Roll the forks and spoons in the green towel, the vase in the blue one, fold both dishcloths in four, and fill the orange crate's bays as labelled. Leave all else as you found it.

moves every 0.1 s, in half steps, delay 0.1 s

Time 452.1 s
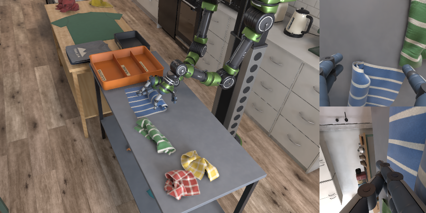C540 R483754574414532460529595513000t500521644i512515656m488514656e584724665 L523745533500600500415500447112t500565645i512437647m488436647e613722570

R486508496500500504500i500471490m500478493
R494506499t500517488i500471490m500477493
Rt500516489i500471490m500475492
Rt500518488i500470490
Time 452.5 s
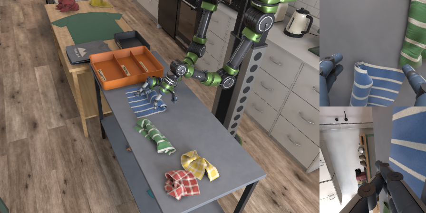C540 R480754572414532460529595514000t500521644i512513656m488513656e582724662 L523745533500600500415500447112t500565645i512437647m488436647e613722570

Ri500470489m500475492
Rt500517489i500469489
R503500503t500518488i500468488m500474492
R503494503t500516489m500473492
R503488503t500518488i500468488m500473491
R503482503t500517489i500471490
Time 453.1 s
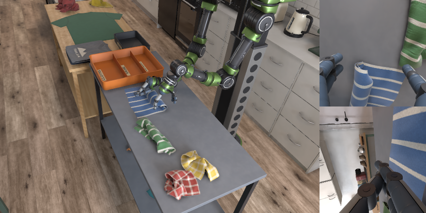C540 R480754572414532460529595514000t500520644i512512656m488513656e582724662 L523745533500600500415500447112t500565645i512437647m488436647e613722570

R505478503t500518487i500490498m500487497
R511478505t500517488i500495499m500494499
R522478510t500518487i500495499m500496499
R532476517t500516489i500493498m500496498
